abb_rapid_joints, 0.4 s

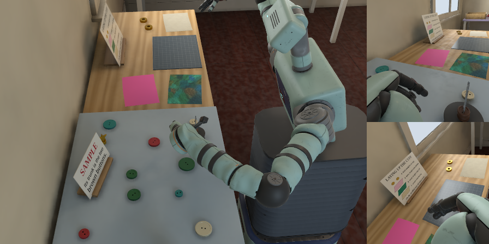R joints -29 101 104 130 -132 126 -77, 402 -344 327, 74 41 -54, 24 -90 -36, 81, tips 13 -10 103, 18 89 104, 3 90 105. L joints 84 76 -59 105 146 -60 22, 510 114 98, -46 -48 -75, -72 69 0, 49, tips 13 3 104, 13 -82 105, 5 -36 62. Torso joints 118. Base. Camera 579 1051 994, -4 -74 -67, -100 7 -1
T_ROB_R: MoveAbsJ [-29.4,101.4,103.7,129.7,-131.6,125.6,-76.9], vmax, fine, tool0;
T_ROB_R: g_MoveTo 80.6;
T_ROB_R: Set_thumb [12.6,-10.3,103.3];
T_ROB_R: Set_index [17.8,89.0,104.3];
T_ROB_R: Set_middle [3.4,89.6,105.3];
T_ROB_L: MoveAbsJ [83.9,75.6,-58.9,105.0,146.0,-59.6,22.0], vmax, fine, tool0;
T_ROB_L: g_MoveTo 49.2;
T_ROB_L: Set_thumb [12.7,2.8,104.3];
T_ROB_L: Set_index [12.7,-81.6,105.3];
T_ROB_L: Set_middle [5.3,-36.5,62.1];
Set_torso [118.2];
Set_base [0.0,0.0,0.0];

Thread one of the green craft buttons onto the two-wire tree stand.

T_ROB_R: MoveAbsJ [-29.5,101.4,103.4,129.9,-131.5,125.3,-76.6], vmax, fine, tool0;
T_ROB_L: MoveAbsJ [74.3,86.6,-58.0,108.3,145.8,-47.3,18.0], vmax, fine, tool0;
T_ROB_L: Set_thumb [12.6,2.8,104.3];
T_ROB_L: Set_index [12.8,-82.1,105.2];
T_ROB_L: Set_middle [5.3,-36.7,61.8];
Set_torso [119.1];
Set_base [0.0,-0.1,0.0];
